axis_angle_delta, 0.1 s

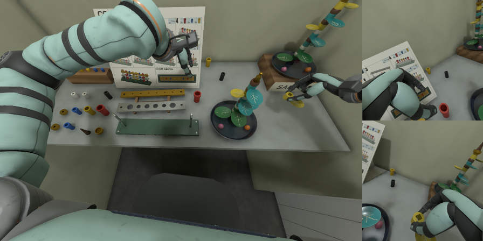R 475 -309 145, 6 41 -91, 99 -13 1, 10, tips 13 24 105, 13 54 105, 6 38 53. L 498 24 204, 1 -42 -91, -100 -1 0, 21, tips 13 -16 105, 13 -63 105, 5 -36 62. Base. Camera 180 8 466, 45 8 -89, 12 -99 -3

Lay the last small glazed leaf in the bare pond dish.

right position: 0.5 3.4 3.9; rotation: 0.03 -0.01 1.00 13.7; gripper: 0.0; thumb: 0.0 1.0 -0.3; index: 0.1 -1.0 -0.3; middle: 0.0 0.0 0.1
left position: 0.0 0.0 0.0; gripper: 2.1; thumb: 0.0 0.0 0.0; index: 0.0 0.1 0.0; middle: 0.0 0.0 0.0
base: 0.0 0.0 0.0
